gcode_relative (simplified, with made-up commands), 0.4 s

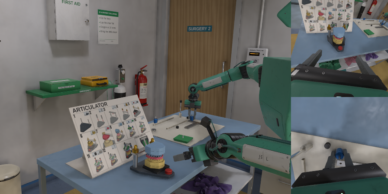R 395 -749 28, 0 0 -100, -98 21 0, 25. L 465 191 156, 50 -71 -50, -82 -57 -1, 110. Base. Camera 537 1056 540, 10 -97 -21, -99 -11 3

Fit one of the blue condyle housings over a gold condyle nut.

T1 G91 G1 X0.2 Y1.6 Z28.7 A0.0 B0.0 C0.0 S0.4
